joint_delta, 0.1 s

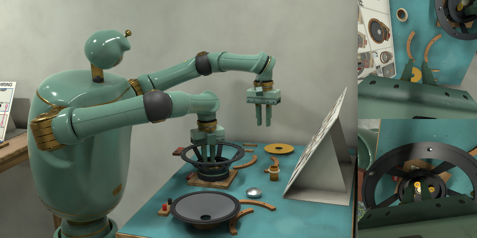R joints 118 -14 -105 75 -100 91 111, 457 139 57, -1 0 -100, 79 61 0, 16. L joints 127 38 -108 73 144 -111 -32, 621 284 165, 0 0 -100, -98 18 0, 22. Torso joints 191. Base. Camera 939 -1211 616, -38 88 -27, 92 38 -7

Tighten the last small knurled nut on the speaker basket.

R492503508498484512793484 L500499500499500500500500 B500500500
